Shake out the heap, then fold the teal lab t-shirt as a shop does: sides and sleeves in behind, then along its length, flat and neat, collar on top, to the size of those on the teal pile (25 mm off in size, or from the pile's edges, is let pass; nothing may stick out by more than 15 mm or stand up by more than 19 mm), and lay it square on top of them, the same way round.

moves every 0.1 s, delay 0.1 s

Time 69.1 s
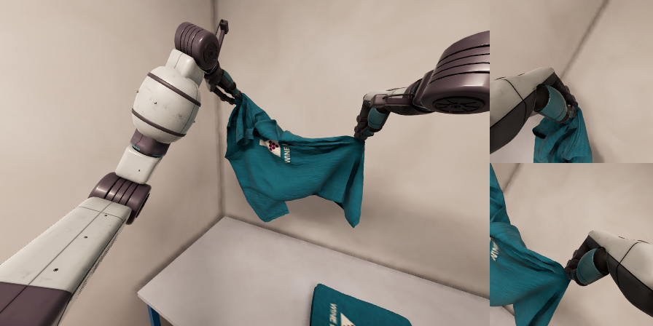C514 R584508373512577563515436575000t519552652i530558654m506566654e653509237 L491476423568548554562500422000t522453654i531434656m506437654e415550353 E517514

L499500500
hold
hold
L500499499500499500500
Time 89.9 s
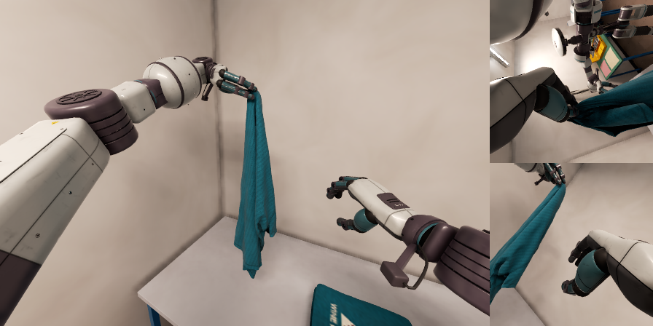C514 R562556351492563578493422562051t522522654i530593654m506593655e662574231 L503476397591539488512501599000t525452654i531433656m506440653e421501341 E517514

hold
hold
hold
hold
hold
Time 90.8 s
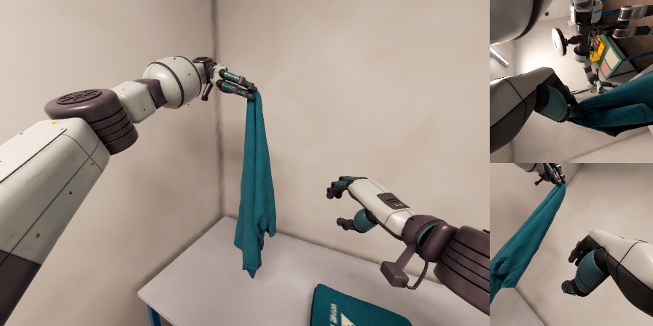C514 R562556351492563578493422562051t522522654i530593654m506593655e662574231 L503476397591539488512501599000t525452654i531433656m506440653e421501341 E517514

hold
hold
hold
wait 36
R508497503499500500500 L501500497
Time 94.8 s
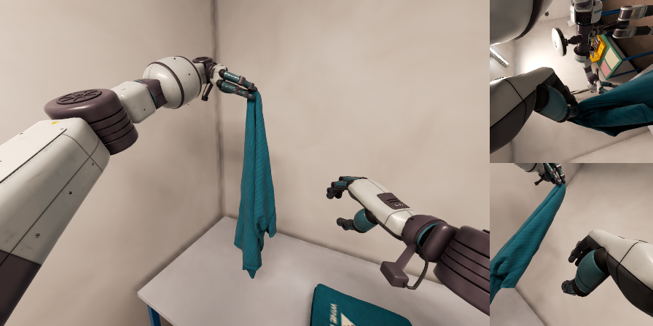C514 R562556351492563578493422562051t522522654i530593654m506593655e662574231 L503476397591539488512501599000t525452654i531433656m506440653e421501341 E517514

R517494506498500500500 L502500494500502499500
R528491509496500500500 L504499490500504498500
R537489511494500500500 L506499487500505498500
R545485514493500500500 L508498484499505498500e495499498
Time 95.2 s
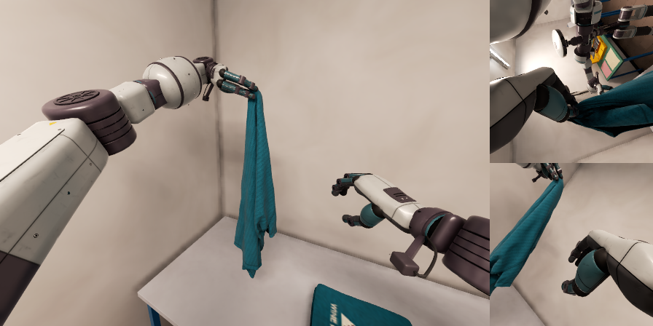C514 R568554353492565576493424565051t522522654i530593654m506593655e664571227 L503476395591538486515500599000t525452654i531433656m506440653e420501341 E517514

R549484515492500499500 L508498483498506497500
R550484516491500499500 L508498482499506497500
R547485515491499500500 L508500483499506497500
R528489512491496504500 L508499483499507497500
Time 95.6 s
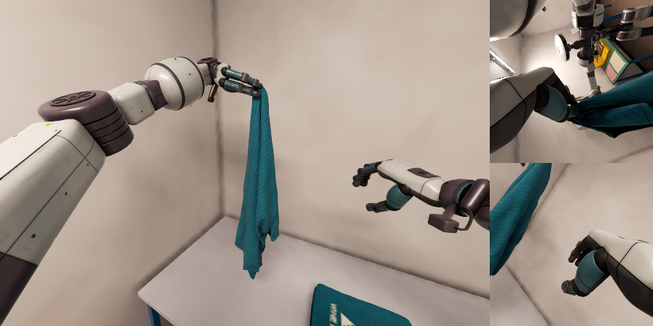C514 R587548359493573568492432573051t522522654i530593654m506593655e665562220 L507475388591535478522501597000t525452654i531433656m506440653e418502341 E517514

R508494508489493508500 L508499484498507497500
R494497506488492510500 L508499483498507497500
R491496505488491511500 L507499483499506497500
R490497505488491512500 L507499483499506497500
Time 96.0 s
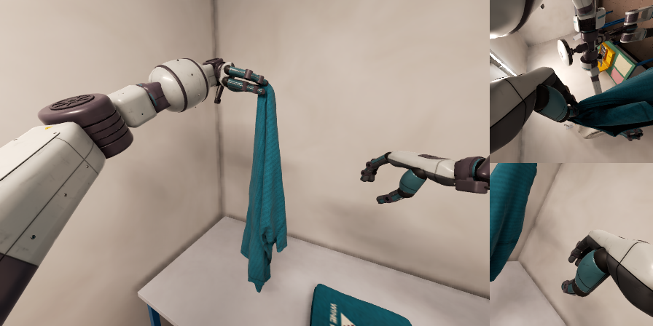C514 R593545363481581555491443582051t522522654i530593654m506593655e665558221 L510475381590531469532502595000t525452654i531432656m506440653e417503342 E517514

R491497504488490512500 L508498482499506497500
R491498504488490511500 L509498482498507497500
R491499505488490511500e496499520 L509498483498507497500
R491500506488491511500 L508499483499507497500e501500500
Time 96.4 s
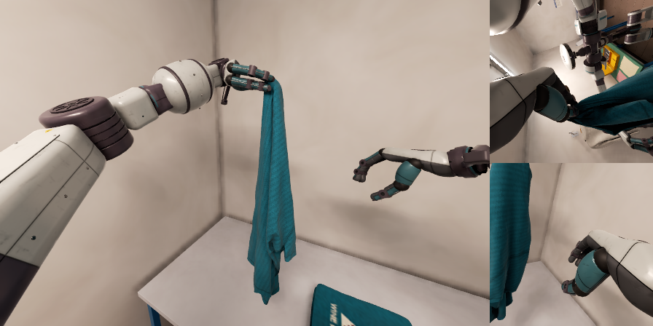C514 R588544364461584536487456589051t522522654i530593654m506593655e664558229 L513474373588526461540502592000t525452654i531432656m506440653e417505342 E517514

R491499506488491511500 L508499483499506497500
R490498505488490511500 L508499482499506497500
R490498505488490511500 L508498482498506497500
R490500505488491511500 L508498482498507497500
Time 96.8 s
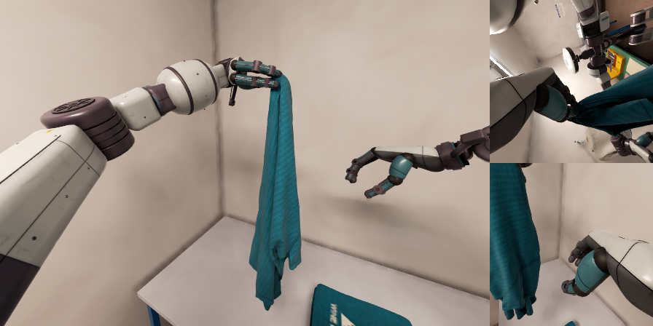C514 R583544364444581515480469593051t522522654i530593654m506593655e662559238 L517473365585522453548502588000t525452654i531432656m506440653e417505342 E517514

R491500506488491512500 L508499483499507497500
R491500506488490512500 L509499483499506497500
R490500506488490511500 L509499483499506497500
R489501505488490511500e489505524 L508499483499506498500
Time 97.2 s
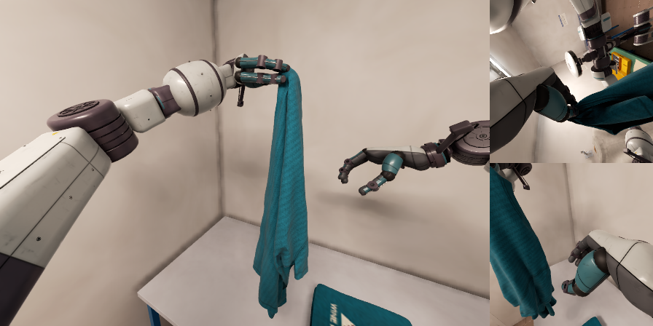C514 R579543366431572493471481594051t522522654i530593654m506593655e658562249 L520472357582518445555501583000t525451654i531432656m506440653e419506343 E517514

R489501505488491511500 L508498482498507497500
R490501505488491511500 L508498481498507497500
R490502505488491511500 L509500483499506497500e506500501
R490501505489491510500 L508499485499506497500
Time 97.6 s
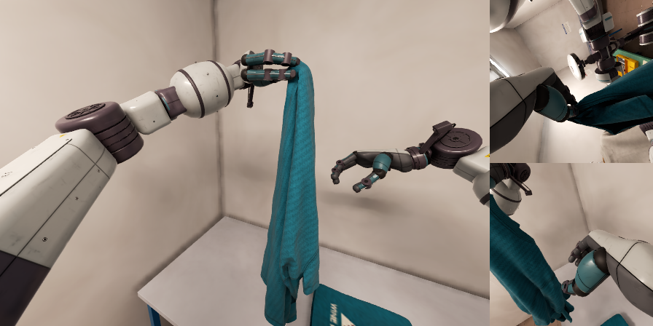C514 R574543367423557472461492592051t522522654i530593654m506593655e653565259 L523472350577514437563501578000t525451654i531432656m506440653e422507345 E517514

R490500504490492509500 L507498486499505498500
R492501503492493507500 L506500489499504498500
R495501502494495505500 L504499491499503499500
R497499501
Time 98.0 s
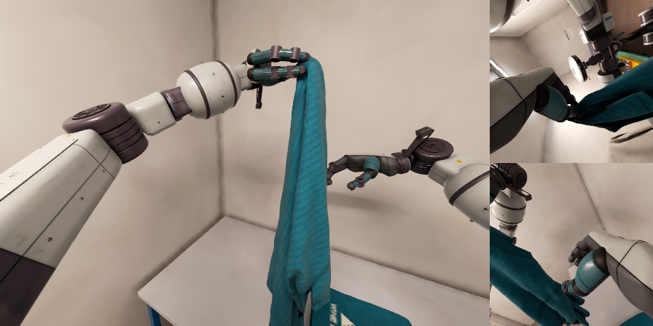C514 R570543368421542456451499587051t522522654i530593654m506593655e648568268 L526472344573511432568500573000t525451654i531432656m506440653e424507345 E517514

L500499498
L500500499500500499500
R500500500
hold
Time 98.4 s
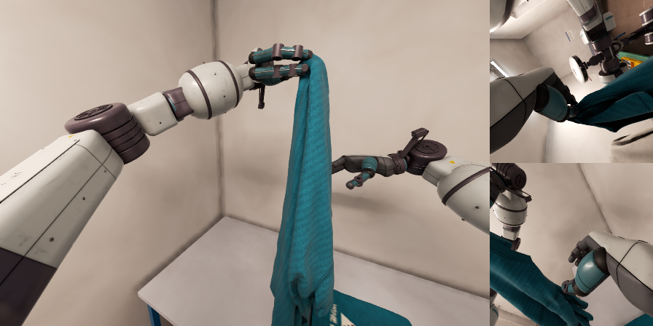C514 R570542368421539453449500586051t522522654i530593654m506593655e647569269 L527472343572510431569500572000t525451654i531432656m506440653e424508345 E517514

hold
hold
L500500500
hold
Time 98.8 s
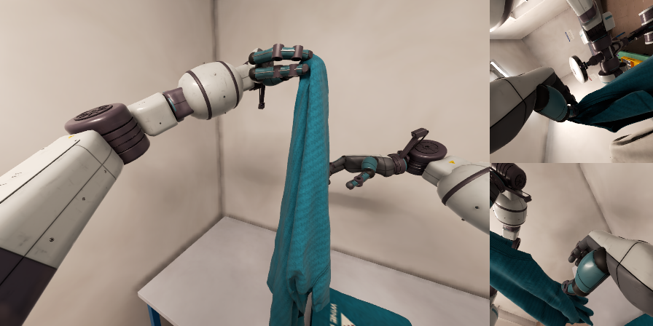C514 R570543369421539453449500586051t522522654i530593654m506593655e647569269 L527472343572510431569500572000t525451654i531432656m506440653e424508345 E517514

hold
hold
hold
hold
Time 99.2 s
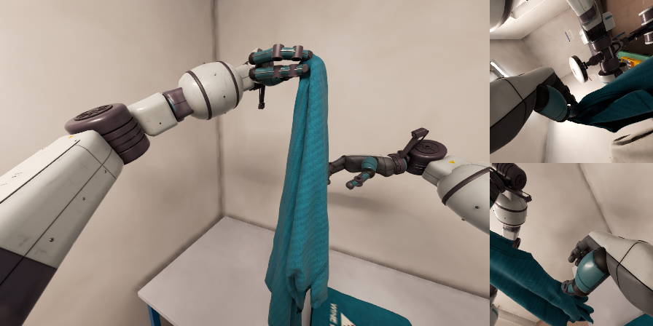C514 R570542369421539453449500586051t522522654i530593654m506593655e647569269 L527472343572510431569500572000t525451654i531432656m506440653e424508345 E517514

hold
L500500500
hold
hold
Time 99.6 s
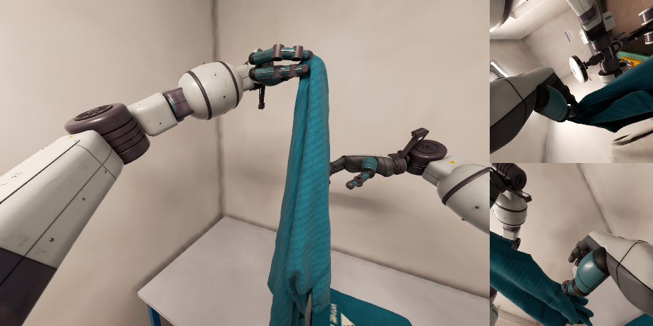C514 R570543369421539453449500586051t522522654i530593654m506593655e647569269 L527472343572510431569500572000t525451654i531432656m506440653e424508345 E517514

hold
hold
hold
hold
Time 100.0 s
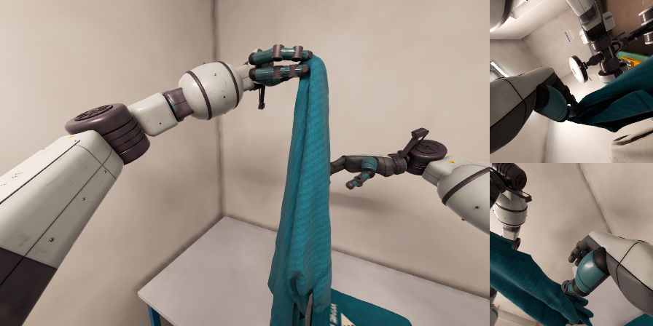C514 R570543369421539453449500586051t522522654i530593654m506593655e647569269 L527472343572510431569500572000t525451654i531432656m506440653e424508345 E517514

hold
hold
hold
hold
R497501500500498500500
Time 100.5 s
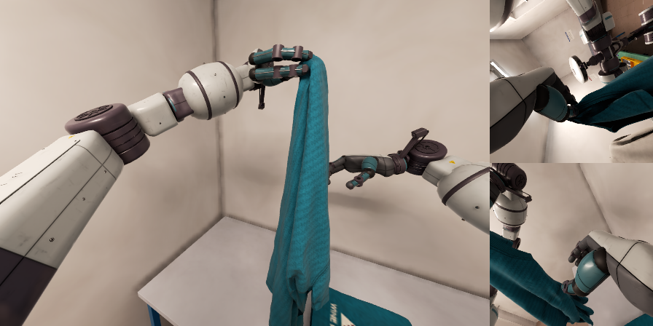C514 R570543369421539453449500586051t522522654i530593654m506593655e647569269 L527472343572510431569500572000t525451654i531432656m506440653e424508345 E517514

R493503499500496500500
R488505499500494500500
R485506499501492499500
R482506499501490499500
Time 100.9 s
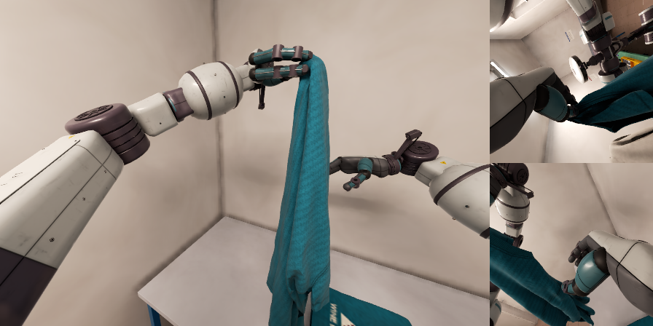C514 R567544368424539448444500583051t522522654i530593654m506593655e645569272 L527472343572510431569500572000t525451654i531432656m506440653e424508345 E517514

R480507498501489499500
R480508498501489499500
R480507498501489499500
R481506498501489499500
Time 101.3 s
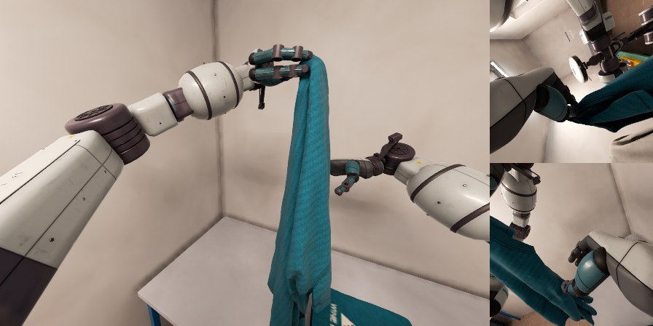C514 R559547367433541438432500573051t522522654i530593654m506593655e640571279 L527472343572510431569500572000t525451654i531432656m506440653e424508345 E517514

R483506498501490499500e482509519
R486505498501493499500e485510515
R490504499500495499500
R496501499
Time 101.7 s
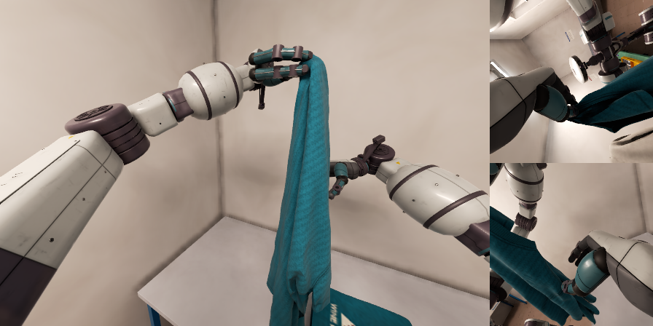C514 R553549365442543431424500565051t522522654i530593654m506593655e633573286 L527472343572510431569500572000t525451654i531432656m506440653e424508345 E517514

R499501499
hold
hold
hold
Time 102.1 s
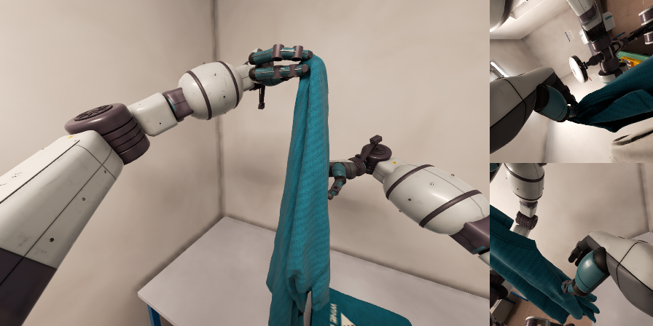C514 R552550366443543430423500563051t522522654i530593654m506593655e632573288 L527472343572510431569500572000t525451654i531432656m506440653e424508345 E517514

hold
hold
hold
hold
hold
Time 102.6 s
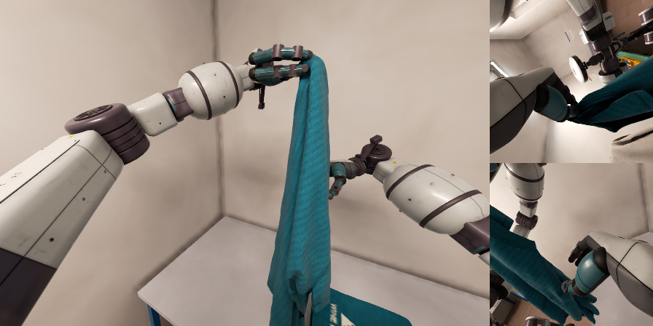C514 R552550365443543430423500563051t522522654i530593654m506593655e632573288 L527472343572510431569500572000t525451654i531432656m506440653e424508345 E517514

hold
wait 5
R502498498
R505497496
R509495494501499500500
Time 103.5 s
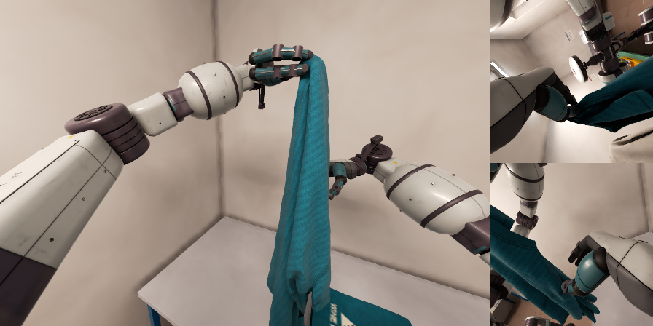C514 R553549365443543430423500563051t522522654i530593654m506593655e632573287 L527472343572510431569500572000t525451654i531432656m506440653e424508345 E517514

R511494492
R513493490
R512494489
R504499487
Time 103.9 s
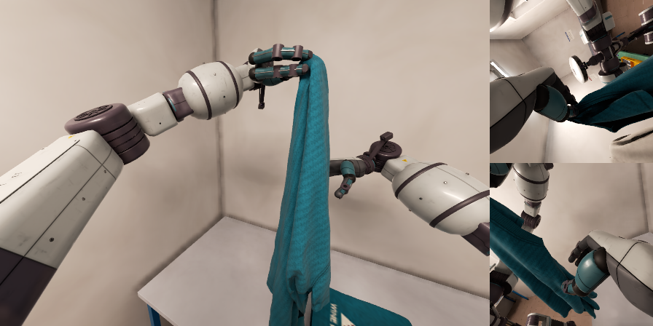C514 R558547362443544430422500563051t522522654i530593654m506593655e634573285 L527472343572510431569500572000t525451654i531432656m506440653e424508345 E517514

R494505486
R489509486
R488508487
R489508487
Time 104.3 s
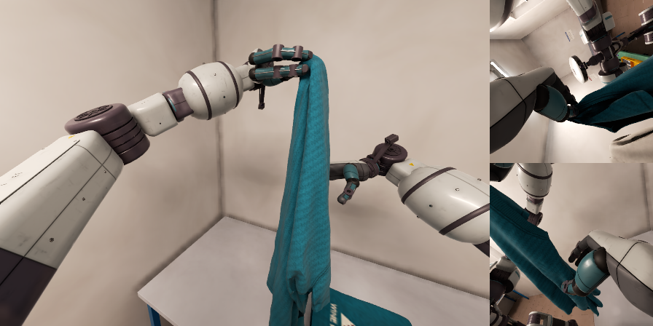C514 R556549356443544430422500563051t522522654i530593654m506593655e637575281 L527472343572510431569500572000t525451654i531432656m506440653e424508345 E517514

R490508488
R493506490e500513496
R495503493e498513498
R497502497e498509500
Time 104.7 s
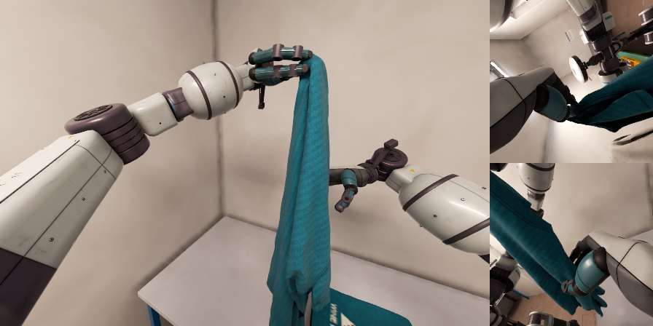C514 R552552351443544430422500563051t522522654i530593654m506593655e639579278 L527472343572510431569500572000t525451654i531432656m506440653e424508345 E517514

hold
hold
hold
hold
hold
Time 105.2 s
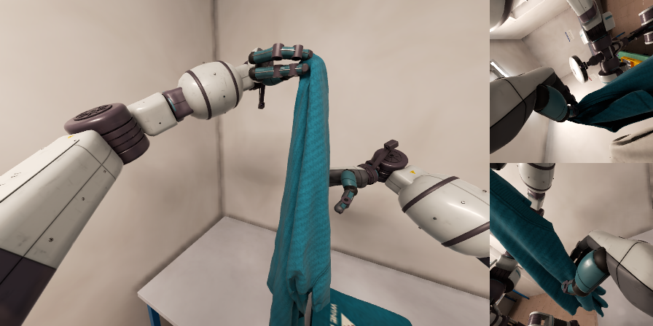C514 R551552351443544430422500563051t522522654i530593654m506593655e638581278 L527472343572510431569500572000t525451654i531432656m506440653e424508345 E517514

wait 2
Rt500502500m500499500
Rt500506500i500497500m500496500
Rt500507500i500496500m500494500
Ri500496500m500494500
Rt500505500i500496501m500494500
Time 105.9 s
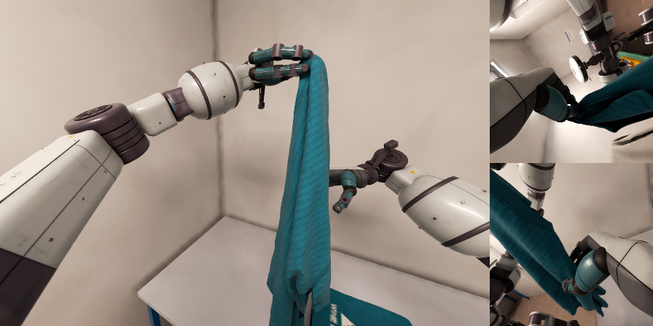C514 R551552351443544430422500563043t522527654i530591654m506590655e638581278 L527472343572510431569500572000t525451654i531432656m506440653e424508345 E517514

Rt500504500i500496501m500494500
Rt500504500i500495500m500494500
Rt499505500i500493500m500494500
Rt499505500i500493500m500494500
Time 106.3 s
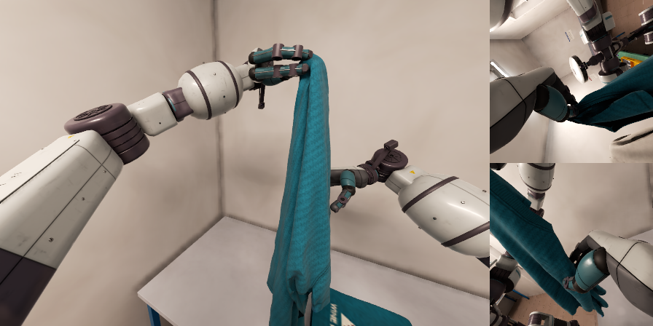C514 R551552351443544430422500563032t522532654i530586655m506582655e638581278 L527472343572510431569500572000t525451654i531432656m506440653e424508345 E517514

Rt500505500i500494500m500494500
Rt500505500i500493500m500494500
Rt500505500i500493500m500494500
Rt500505500i500493500m500494500
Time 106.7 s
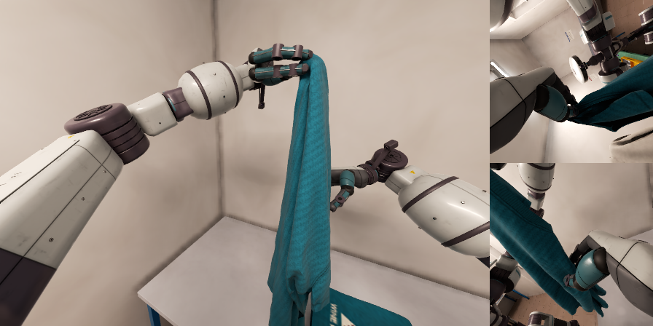C514 R551552351443544430422500563018t521538654i530578655m506575655e638581278 L527472343572510431569500572000t525451654i531432656m506440653e424508345 E517514

Rt500506499i500493499m500494499
Rt500506499i500493499m500494499
Rt500505500i500493500m500494500
Ri500495500
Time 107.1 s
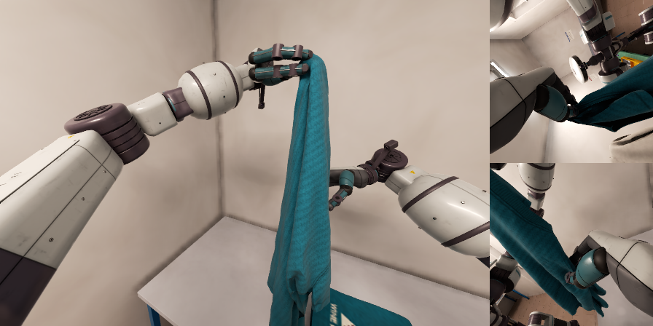C514 R551552351443544430422500563003t522545653i530569655m506567654e638581278 L527472343572510431569500572000t525451654i531432656m506440653e424508345 E517514

Rt500504500i500494499m500495500
Rt500506500i500494499
Rt500507500
Rt501511496i499492497m500497498
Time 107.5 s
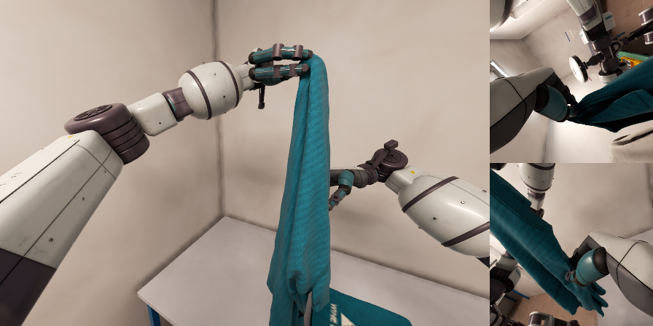C514 R551552351443544430422500563000t521546654i530565655m506562655e638581278 L527472343572510431569500572000t525451654i531432656m506440653e424508345 E517514

Rt502525491i499482493m501491496
Rt504537483i498474488m501487493
Rt505539483i498473488
hold
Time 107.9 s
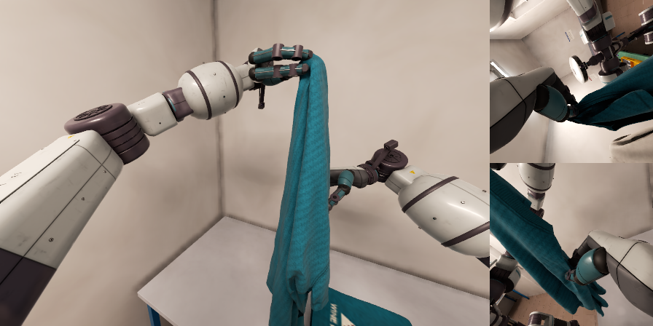C514 R551552351443544430422500563000t521548654i532563655m505560654e638581278 L527472343572510431569500572000t525451654i531432656m506440653e424508345 E517514

hold
hold
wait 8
R502498503501502500500 L497500503500498501500
R504496506503504499500 L495501507499495502500
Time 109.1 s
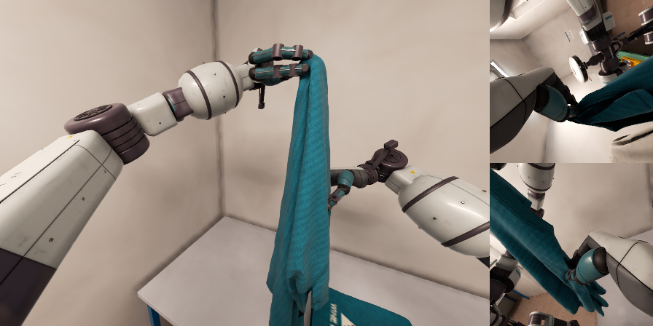C514 R551552351443544430422499563000t521548654i529563655m504559654e638581278 L527472343572510431569500572000t525451654i531432656m506440653e424508345 E517514

R505492509505506498500 L491503511498491502500
R506490511507507498500 L489504514498489503500e476501494
R508488514508509498500 L485504517498487503500e472500492
R509487516509510498500 L485504518498485504500
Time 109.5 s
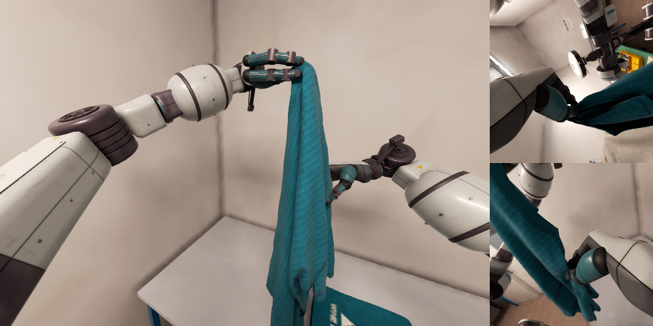C514 R554549355439550439428496569000t521548654i529563655m504559654e639579277 L524473348580511441559504580000t525451654i531432656m506440653e418508344 E517514

R510487516509510498500 L486505520497484504500
R510488516509510498500 L486505520497485504500
R510487517509510498500 L486505520497485504500
R510487516509510498500 L486504519497484504500
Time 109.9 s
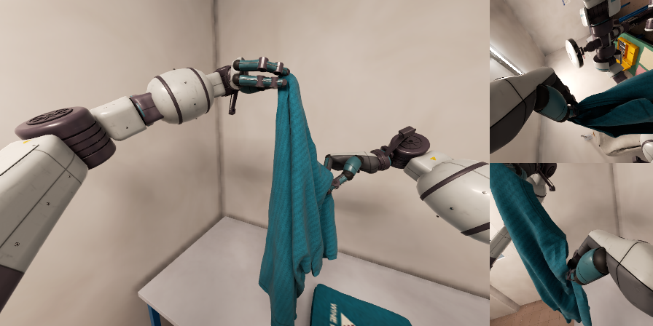C514 R558544363433559455438489578000t521548654i529563655m504559654e641575276 L518475357590514459540510591000t525451654i531432656m506440653e406510341 E517514

R509487516509510498500 L486504519497484505500
R509487515509510497500 L486504518498485505500e475498487
R509487515509511497500 L487504518498485504500e475499486
R509488516509511498500 L487505519498484504500e475500486
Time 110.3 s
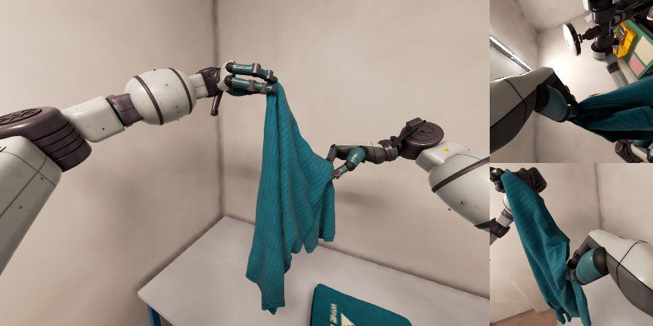C514 R561539371430566472449481584000t521548654i529563655m504559654e643572274 L513477366596519478519516597000t525452654i531432656m506440653e395510336 E517514

R509486516509510498500 L487504519497484504500e476500486
R509488516509510498500t505538482 L487504519497485504500
R509489516509510498500 L487505519497485504500
R508487516509510498500 L487503519498485504500
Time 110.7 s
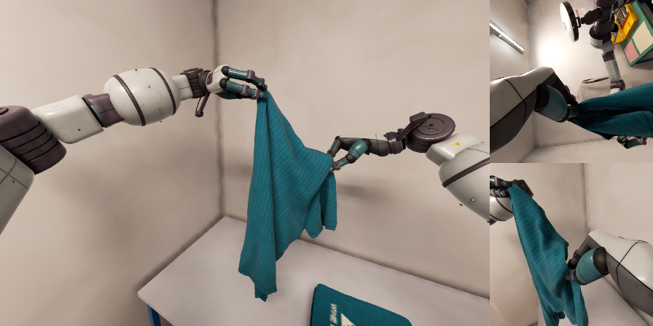C514 R565534378429570491461471587000t521548654i529562655m504559654e645569272 L508479375597524499496521598000t524452654i531432656m506440653e386510331 E517514

R506485515508510496500e504487495 L487504518497484504500
R503484514508510494500 L487505518496485504500
R500481513507510493500 L487505517494486503500
R498481514506509492500 L488508518492486502500
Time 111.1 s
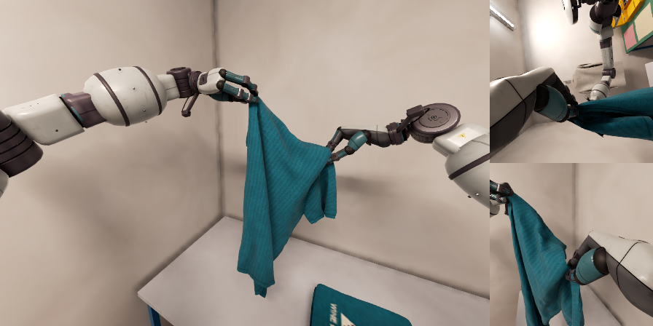C514 R567528385434574509470463588000t521548654i529562655m504559653e646565271 L502481383594530518475525593000t524452654i531433656m506440653e378510326 E517514

R498480515506509491500 L488509518491486501500
R497480515506509491500 L488508518491486501500
R497480514506509491500 L488507518492486501500
R497480513506509491500 L489507517492487501500
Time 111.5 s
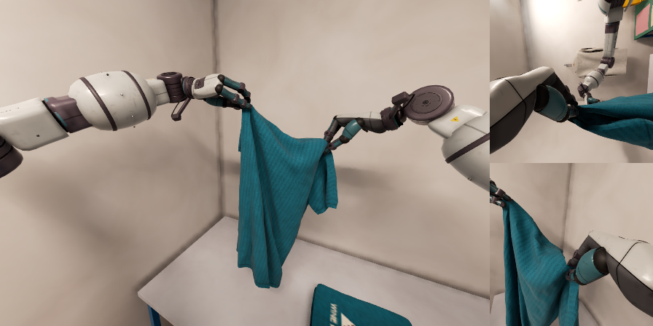C514 R567520392445580523477459588000t521548654i529563655m504559653e645556273 L497485392588535531456536583000t524452654i531433656m506440653e372512322 E517514

R498479513506509491500 L488507517491487501500e489498489
R498481514506509491500 L488507517491486501500
R497481514506509491500 L488507517491486501500
R497480514506509491500 L489508518491486501500
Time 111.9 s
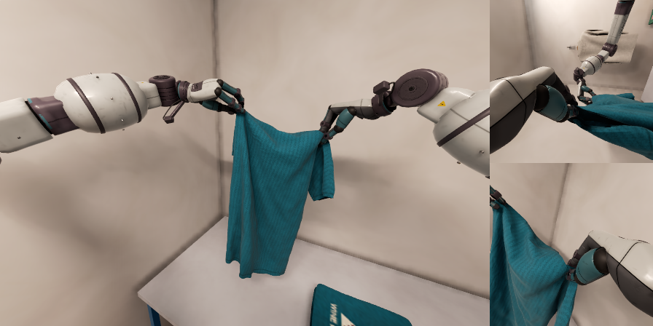C514 R567512398459584535482455587000t521548654i529563655m504559653e643547277 L492488399581541543442545568000t524452654i531433656m506440653e367512317 E517514

R497480514506509491500 L489508518492487501500
R497481514506509491500 L489507518492487501500
R497481514506509491500 L489507518491486501500
R497481514506509491500 L489507518491486501500
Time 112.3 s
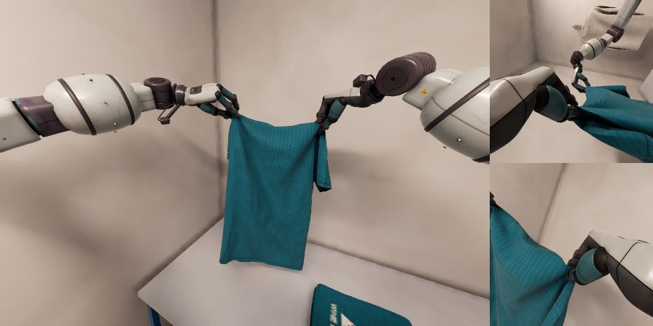C514 R566504405475585546487450585000t521548654i529563655m504559653e639539280 L487492407571548551430552549000t524452654i531433656m506440653e364512314 E517514

R498482513506509492500 L490507516492487501500
R497485512505508493500 L491506515493489501500
R498488509504506494500i499474488 L493504512495491500500e498498497
R498492507503504495500 L495503509496493500500e499501500
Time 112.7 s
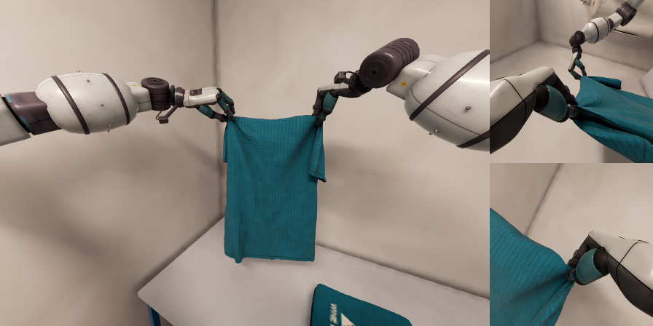C514 R566497410490583554491445583000t521548654i529563655m504559653e635531284 L483495415562555556423556531000t524452654i531433656m506440653e363509311 E517514

R500495504
hold
R501499499501500500500
hold
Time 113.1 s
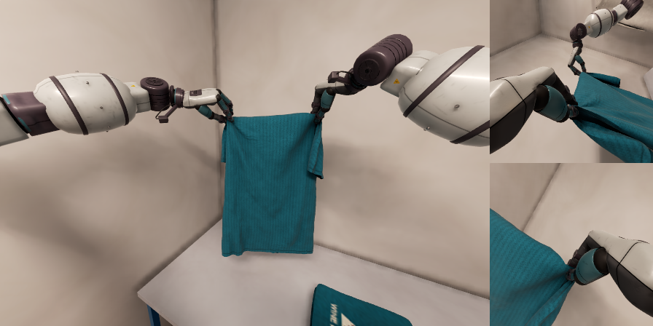C514 R565495412494583556491444582000t521548654i530563655m504559653e633529285 L482496416559556558422556526000t524452654i531433656m506440653e363509310 E517514

hold
hold
hold
hold
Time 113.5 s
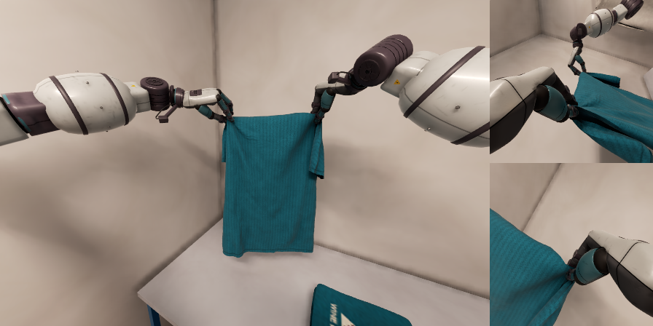C514 R565495412494582557491443582000t521548654i530563655m504559653e633529285 L482495416559556558421556526000t524452654i531433656m506440653e362509311 E517514

L500500500
hold
hold
hold
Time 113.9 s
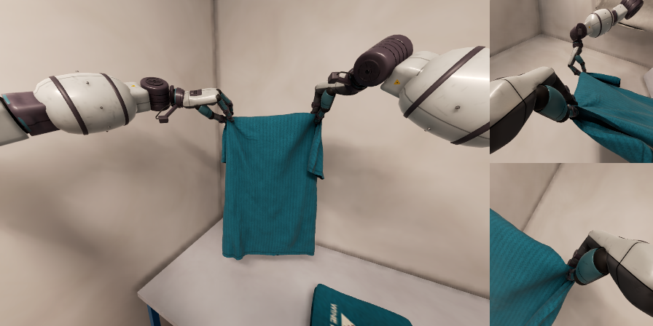C514 R565495412494582556491443582000t521548654i530563655m504559653e633529285 L482496416559556558421556526000t524452654i531433656m506440653e362509311 E517514

hold
hold
hold
hold
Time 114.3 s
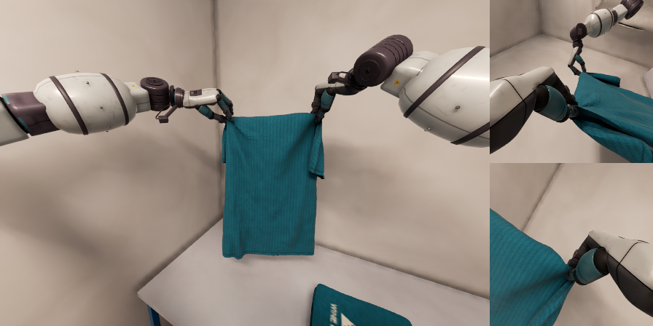C514 R565495412494582556491443582000t521548654i530563655m504559653e633529285 L482496416559556558421556526000t524452654i531433656m506440653e362509311 E517514

hold
hold
hold
hold
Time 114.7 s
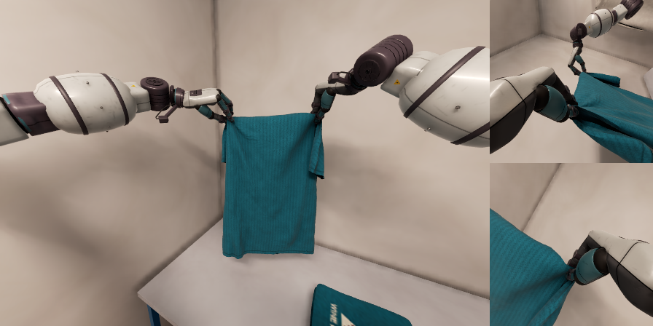C514 R565495412494582556491443582000t521548654i530563655m504559653e633529285 L482496416559556558421556526000t524452654i531433656m506440653e362509311 E517514

hold
hold
hold
hold
